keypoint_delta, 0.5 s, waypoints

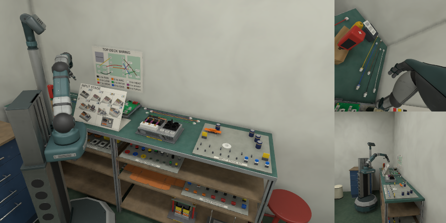R -774 591 1729, 27 93 26, -70 0 71, 73, tips 15 3 124, 24 91 125, 7 91 125. Base. Camera 867, 2 45 89, 100 -4 0

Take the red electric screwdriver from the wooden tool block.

R500500500497500503504500497t500500500i500500500m500500500 B500500621
